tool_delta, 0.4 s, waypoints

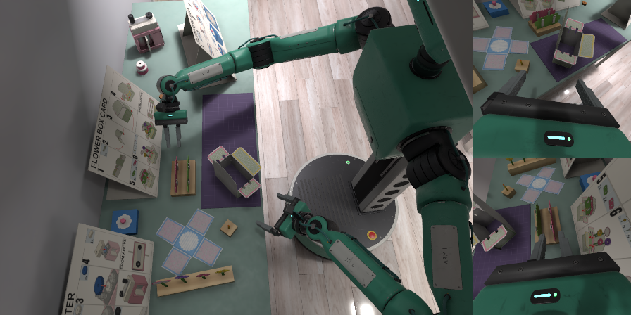R -253 1068 603, 3 66 -75, -100 -2 -6, 26. L 86 1052 343, -63 61 49, 62 1 79, 106. Base. Camera 1989, -2 89 45, 100 2 0

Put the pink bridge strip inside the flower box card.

R480500517499500500500 L500500500500500500500 B500500500
